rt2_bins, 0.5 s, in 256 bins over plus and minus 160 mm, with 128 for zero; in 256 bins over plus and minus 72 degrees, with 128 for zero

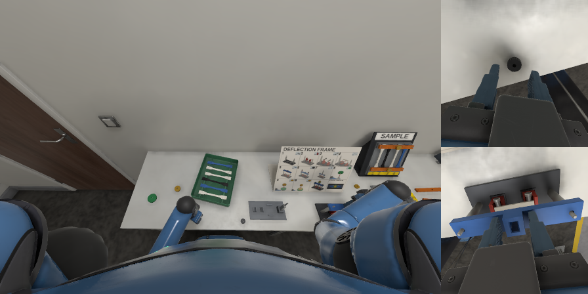R 299 -653 127, 0 0 -100, 0 -100 0, 42. L 262 135 54, -1 0 -100, -51 -86 1, 46. Base. Head 0 54. Camera 103 0 897, 59 0 -81, 0 -100 0

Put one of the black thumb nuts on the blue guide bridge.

0 128 128 128 128 128 128 140 128 128 120 128 128 128 131 128 128 128 128 128
